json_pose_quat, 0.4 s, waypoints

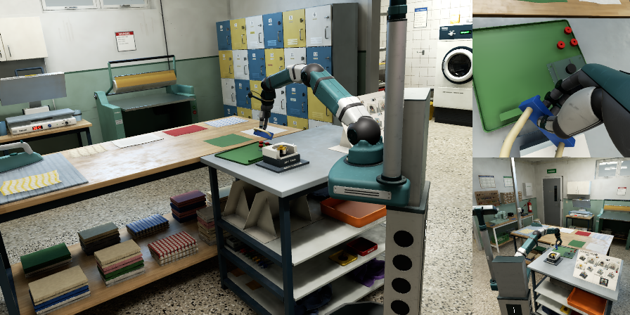R 639 -359 164, 6 47 -88, 26 -86 -44, 7, tips 15 37 124, 23 59 125, 6 58 125. Base. Camera -216 1397 624, 48 -83 -29, -87 -48 -8
{"arm": {"position": [0.639, -0.359, 0.164], "rotation": [0.237, -0.962, -0.121, -0.060], "gripper": 0.007, "thumb": [0.015, 0.037, 0.124], "index": [0.023, 0.059, 0.125], "middle": [0.006, 0.058, 0.125]}, "base": [0.000, 0.000, 0.000]}

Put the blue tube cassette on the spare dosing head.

{"arm": {"position": [0.603, -0.352, 0.163], "rotation": [0.298, -0.945, 0.113, -0.071], "gripper": 0.000, "thumb": [0.017, 0.060, 0.114], "index": [0.021, 0.048, 0.121], "middle": [0.006, 0.047, 0.119]}}
